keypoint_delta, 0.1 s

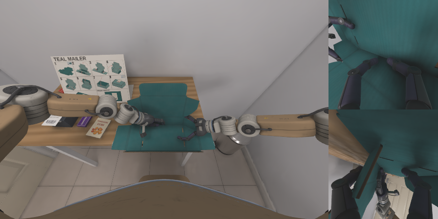R 90 546 300, -80 55 25, -12 26 -96, 90, tips 0 -55 146, 0 52 146. L -26 549 325, 60 77 23, -80 60 9, 20, tips 0 17 145, 0 -19 147. Base. Head 0 52. Camera 1435, 0 78 62, 100 0 0

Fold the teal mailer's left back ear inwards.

R501509497503498510504509496t500502500i500510500 L499499500491506503510491500t500511503i500500500 B500500500
